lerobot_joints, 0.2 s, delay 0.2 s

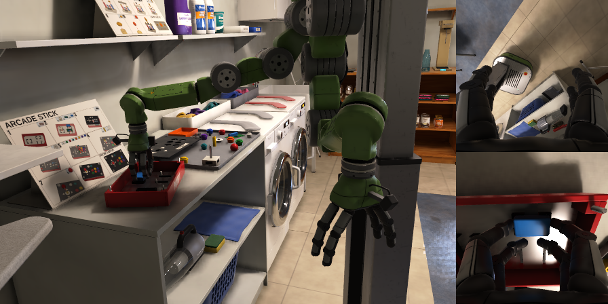R joints -8 35 31 19 148 102 -112, 644 -123 33, 0 0 -100, -3 -100 0, 54, tips 18 -35 147, 18 36 147, -18 16 144, -18 -15 143. L joints 89 -44 53 104 119 149 -127, 86 439 75, 0 0 -100, 92 39 0, 126, tips 18 74 147, 18 -74 147, -18 -74 147, -18 74 147. Torso joints 796. Base. Camera 294 1100 477, 4 -96 -29, -100 -3 -5
{"right_j1.pos": -7.5, "right_j2.pos": 35.2, "right_j3.pos": 30.7, "right_j4.pos": 19.1, "right_j5.pos": 148.2, "right_j6.pos": 102.1, "right_j7.pos": -112.5, "right_grip.pos": 43, "right_thumb_x.pos": 18.4, "right_thumb_y.pos": -34.7, "right_thumb_z.pos": 147.2, "right_index_x.pos": 18.4, "right_index_y.pos": 35.7, "right_index_z.pos": 147.0, "right_middle_x.pos": -18.4, "right_middle_y.pos": 15.9, "right_middle_z.pos": 143.5, "right_ring_x.pos": -18.4, "right_ring_y.pos": -15.3, "right_ring_z.pos": 142.9, "left_j1.pos": 89.1, "left_j2.pos": -43.6, "left_j3.pos": 52.7, "left_j4.pos": 103.9, "left_j5.pos": 119.1, "left_j6.pos": 149.0, "left_j7.pos": -127.4, "left_grip.pos": 100, "left_thumb_x.pos": 18.4, "left_thumb_y.pos": 74.0, "left_thumb_z.pos": 146.6, "left_index_x.pos": 18.4, "left_index_y.pos": -74.0, "left_index_z.pos": 146.6, "left_middle_x.pos": -18.4, "left_middle_y.pos": -74.0, "left_middle_z.pos": 146.5, "left_ring_x.pos": -18.4, "left_ring_y.pos": 74.1, "left_ring_z.pos": 146.5, "t1.pos": 796.2, "forward.pos": 0.0, "left.pos": 0.0, "turn_left.pos": 0.0}

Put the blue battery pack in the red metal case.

{"right_j1.pos": -7.5, "right_j2.pos": 35.1, "right_j3.pos": 30.8, "right_j4.pos": 19.2, "right_j5.pos": 148.1, "right_j6.pos": 102.1, "right_j7.pos": -112.5, "right_grip.pos": 47, "right_thumb_x.pos": 18.4, "right_thumb_y.pos": -37.6, "right_thumb_z.pos": 147.3, "right_index_x.pos": 18.4, "right_index_y.pos": 38.3, "right_index_z.pos": 147.1, "right_middle_x.pos": -18.4, "right_middle_y.pos": 18.4, "right_middle_z.pos": 143.5, "right_ring_x.pos": -18.4, "right_ring_y.pos": -18.6, "right_ring_z.pos": 142.9, "left_j1.pos": 89.1, "left_j2.pos": -43.6, "left_j3.pos": 52.7, "left_j4.pos": 103.9, "left_j5.pos": 119.1, "left_j6.pos": 149.0, "left_j7.pos": -127.4, "left_grip.pos": 100, "left_thumb_x.pos": 18.4, "left_thumb_y.pos": 74.0, "left_thumb_z.pos": 146.6, "left_index_x.pos": 18.4, "left_index_y.pos": -74.1, "left_index_z.pos": 146.5, "left_middle_x.pos": -18.4, "left_middle_y.pos": -74.1, "left_middle_z.pos": 146.5, "left_ring_x.pos": -18.4, "left_ring_y.pos": 74.1, "left_ring_z.pos": 146.5, "t1.pos": 796.2, "forward.pos": 0.0, "left.pos": 0.0, "turn_left.pos": 0.0}
